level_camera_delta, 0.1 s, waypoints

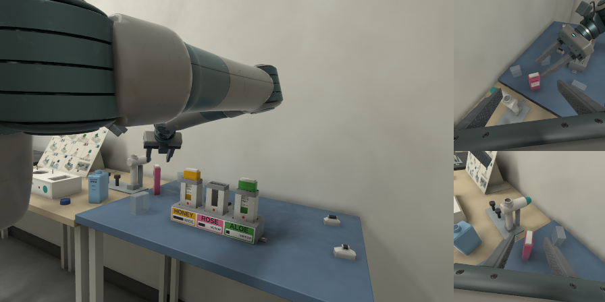R -263 193 989, -30 61 73, 93 0 38, 66. L -420 95 1006, 74 64 18, 23 -1 -97, 128. Base. Camera 1130, 1 14 99, 100 -7 0

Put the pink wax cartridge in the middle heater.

R498506504500502500500 L499501501
